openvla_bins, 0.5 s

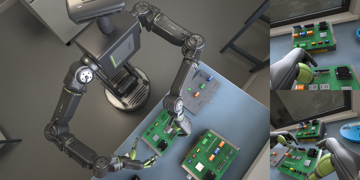R 53 286 684, 58 -48 65, 76 61 -23, 96, tips 15 -12 123, 21 106 124, 4 106 125, -13 107 122, -28 104 102. L 212 221 708, -16 57 81, -90 -42 12, 7, tips 15 -31 125, 16 -62 125, 6 -44 73, -10 -40 66, -21 -39 59. Base. Camera 842, -6 -28 -96

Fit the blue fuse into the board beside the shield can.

128 128 128 128 128 128 255 128 128 128 128 128 128 128 128 128 128 128 128 128 128 128 172 50 140 124 131 138 20 128 128 128 128 128 128 128 128 128 128 128 128 128 128 128 128 128 128
